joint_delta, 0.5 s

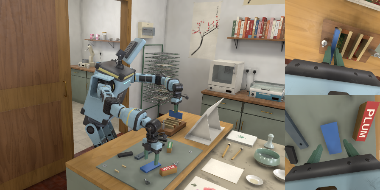R joints 99 62 -89 48 92 -81 -72, 509 -633 57, -1 0 -100, 85 -53 -1, 68. L joints 109 13 -90 71 89 -89 37, 568 58 132, 1 0 -100, -34 -94 0, 11. Torso joints 462. Base. Camera 717 -1746 742, -23 94 -26, 97 25 4

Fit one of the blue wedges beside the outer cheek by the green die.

R483489503480503514493500 L500500500500500500500496 B500500500
